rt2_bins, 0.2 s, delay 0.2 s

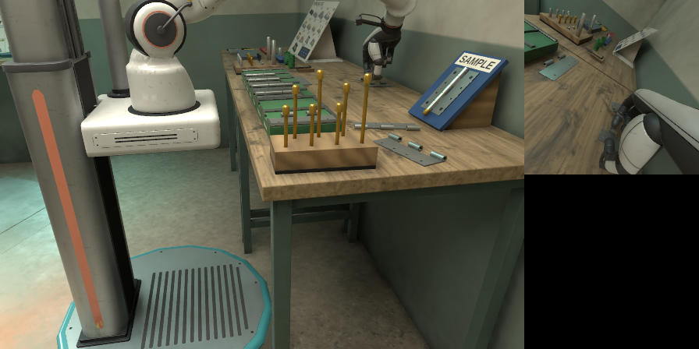R 744 343 842, 0 0 -100, 14 99 0, 14, tips 24 41 155, 24 92 156, 9 62 105, -14 57 93, -30 56 84. Base. Camera 165 -906 1118, 13 89 -43, 99 -16 -2

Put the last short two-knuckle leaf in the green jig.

0 128 128 120 128 128 128 229 128 128 128 128 128 128 128 128 128 128 128 128 128 128 128 128 128 128
